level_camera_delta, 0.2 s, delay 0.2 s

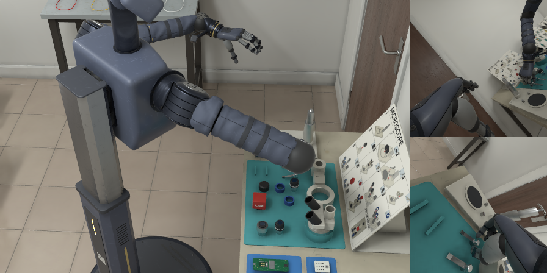R 284 1450 1478, 34 94 -3, 8 0 100, 11, tips 15 28 124, 15 65 126, 6 44 74, -10 40 66, -21 39 60. L 123 1224 1834, 57 76 -31, -63 65 42, 96, tips 15 12 123, 21 -106 124, 4 -106 125, -13 -107 122, -28 -104 102. Base. Camera 2255, -2 66 75, 100 3 0

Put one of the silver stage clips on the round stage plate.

R500500500500500500490t500507500i500491500m500500499r500500500l500500499 B500500500
